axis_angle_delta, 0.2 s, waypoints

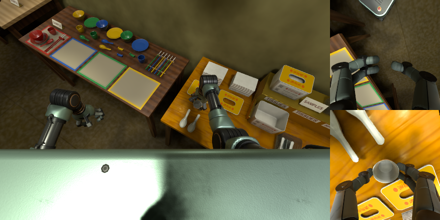R 518 -205 35, 0 0 -100, 88 47 0, 49, tips 0 -34 146, 12 33 146, -12 33 146. L 364 361 147, 0 0 -100, -55 84 0, 23, tips 0 21 130, 12 -19 131, -12 -19 131. Base. Head 0 65. Camera 114 1 834, 42 0 -91, 0 -100 0

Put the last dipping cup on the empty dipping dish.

right position: 0.0 0.0 0.4; gripper: 3.4; thumb: 0.0 0.2 0.0; index: 0.0 -0.2 0.0; middle: 0.0 -0.2 0.0
left position: 0.0 0.0 0.0; gripper: 2.3; thumb: 0.0 0.1 0.0; index: 0.0 0.0 0.0; middle: 0.0 0.0 0.0
base: 0.0 0.0 0.0
